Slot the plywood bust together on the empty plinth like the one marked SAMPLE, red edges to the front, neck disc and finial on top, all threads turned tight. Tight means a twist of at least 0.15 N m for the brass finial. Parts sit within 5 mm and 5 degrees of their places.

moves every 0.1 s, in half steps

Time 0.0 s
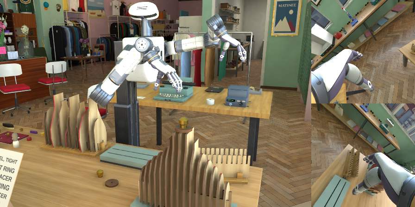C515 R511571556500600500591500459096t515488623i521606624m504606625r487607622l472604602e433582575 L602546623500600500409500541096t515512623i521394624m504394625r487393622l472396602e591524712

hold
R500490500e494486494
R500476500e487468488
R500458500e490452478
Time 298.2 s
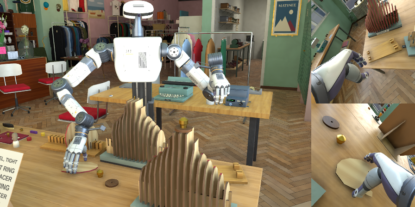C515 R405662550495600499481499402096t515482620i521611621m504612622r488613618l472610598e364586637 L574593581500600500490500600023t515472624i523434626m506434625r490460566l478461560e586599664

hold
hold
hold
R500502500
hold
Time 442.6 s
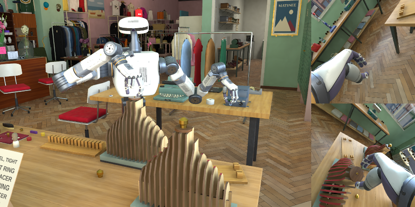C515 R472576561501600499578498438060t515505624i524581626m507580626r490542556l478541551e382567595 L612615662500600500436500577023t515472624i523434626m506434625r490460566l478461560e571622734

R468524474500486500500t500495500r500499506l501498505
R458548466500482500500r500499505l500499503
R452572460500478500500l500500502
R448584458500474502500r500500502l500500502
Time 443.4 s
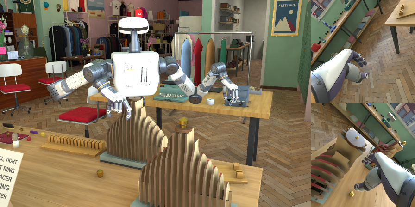C515 R454602547501600500593499464078t515500624i524593625m507593625r490540564l478539558e372581603 L612615662500600500436500577023t515472624i523434626m506434625r490460566l478461560e571622734

R454582464498482502500
R458576468498486502500l501500501
R460574466500488500500e500518506
R460570466500488500500
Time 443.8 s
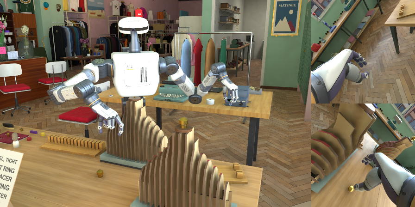C515 R445618540500600500597499474078t515500624i524593625m507593625r490540566l479539559e371587605 L612615662500600500436500577023t515472624i523434626m506434625r490460566l478461560e571622734

R460570466500490500500
R464570470500490500500
R468574472500492500500
R474576476498494502500
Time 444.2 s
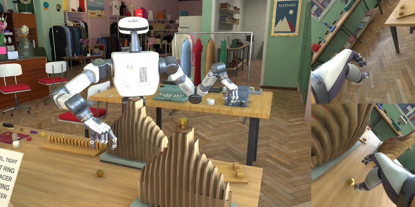C515 R437632533501600500598499481078t515500624i524593625m507593625r490540566l479539559e373591605 L612615662500600500436500577023t515472624i523434626m506434625r490460566l478461560e571622734

R482574484498496502500
R488570490
R494554496
R496536498500500500500
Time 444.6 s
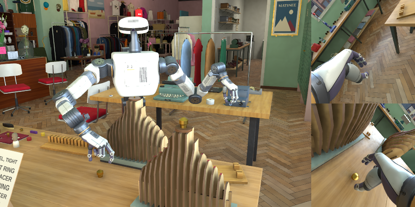C515 R435646531500600500599500483078t515500624i524593625m507593625r490540566l479539559e377596605 L612615662500600500436500577023t515472624i523434626m506434625r490460566l478461560e571622734

R498516500
R502506500
R502500500
hold
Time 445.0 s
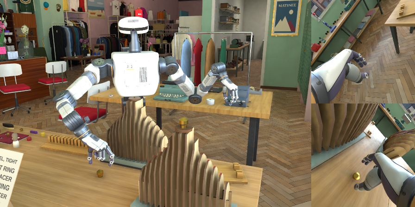C515 R435648531500600500599500483078t515500624i524593625m507593625r490540566l479539559e377597605 L612615662500600500436500577023t515472624i523434626m506434625r490460566l478461560e571622734

hold
R496516496t500512500i500488500m500488500
R494532492
R494542492t500512500i500489500m500488500
R496538494t500509500i500495500
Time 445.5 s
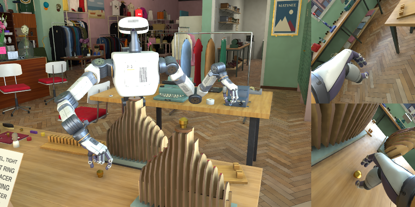C515 R434653529500600500599500483055t515512624i524581625m507581626r490540566l479539559e379598605 L612615662500600500436500577023t515472624i523434626m506434625r490460566l478461560e571622734

R498536498t500503500i500495500m500495500
R500530500t500502500
R500518500t501501500
R500506500t501511498i500494499m499494498r500501498l500500499
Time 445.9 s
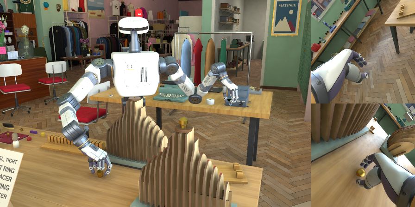C515 R433659529500600500599500483046t515516624i524576626m507577626r490540566l479539559e381600605 L612615662500600500436500577023t515472624i523434626m506434625r490460566l478461560e571622734

Rt500503500i500498500m500498500r500501500l499500500
Rt500499500i500501500m500501500l500500501
Rr500500501l500500501
Rt501513501i498495501m497494502
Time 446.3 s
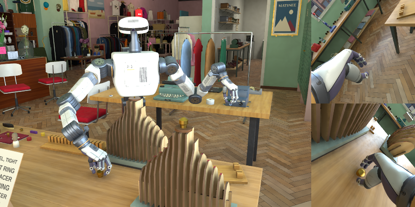C515 R433659529500600500599500483042t515518624i524575625m506576625r490541566l479539560e381601605 L612615662500600500436500577023t515472624i523434626m506434625r490460566l478461560e571622734

Rt501513501i498495501m497494502
Rt501514500i498495501m498494501
Rt501508499i499494500m500492499
Rt501508498m500491498
